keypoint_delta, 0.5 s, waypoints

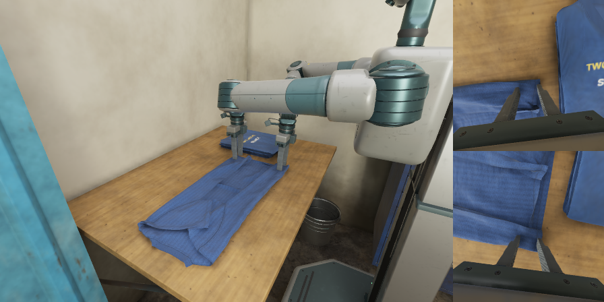R 254 511 979, -2 100 1, 52 0 86, 46. L 54 511 1095, 2 100 -2, 52 0 86, 46. Base. Camera 538, 0 41 91, 100 1 0

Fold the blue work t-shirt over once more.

R500507500 L500508500 B500500500
